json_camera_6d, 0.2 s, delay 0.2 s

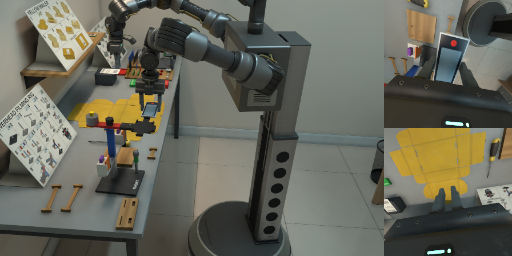R -365 -307 1904, -3 87 50, 0 50 -87, 15. L -167 -81 1563, -4 86 50, 100 7 -3, 57. Base. Camera 1002, 4 -86 -50
{"right": {"position": [-0.365, -0.307, 1.904], "rotation": [0.999, 0.028, 0.020, 0.003, 0.498, -0.867], "gripper": 0.015}, "left": {"position": [-0.167, -0.081, 1.563], "rotation": [0.063, -0.499, 0.864, 0.997, 0.066, -0.034], "gripper": 0.057}, "base": [0.000, 0.000, 0.000]}

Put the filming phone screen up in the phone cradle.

{"right": {"position": [-0.365, -0.307, 1.904], "rotation": [0.999, 0.028, 0.020, 0.003, 0.499, -0.866], "gripper": 0.015}, "left": {"position": [-0.168, -0.077, 1.481], "rotation": [0.089, -0.496, 0.863, 0.995, 0.077, -0.059], "gripper": 0.047}, "base": [0.000, 0.000, 0.000]}
